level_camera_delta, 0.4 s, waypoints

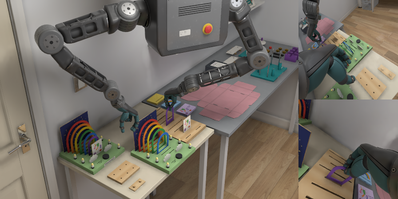R 83 1114 1843, -11 99 9, -77 -14 62, 0, tips 15 40 124, 24 52 126, 6 53 125, -10 40 63. L -125 1022 1492, -15 97 -20, -80 -24 -55, 40, tips 15 -19 124, 24 -74 125, 6 -74 125, -10 -40 66. Base. Camera 1244, -1 50 87, 100 3 0

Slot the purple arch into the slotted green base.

R500430499t502521491i497488495m499492495r500500495 L500500500t500500500i500500500m500499500r500500500 B500500500
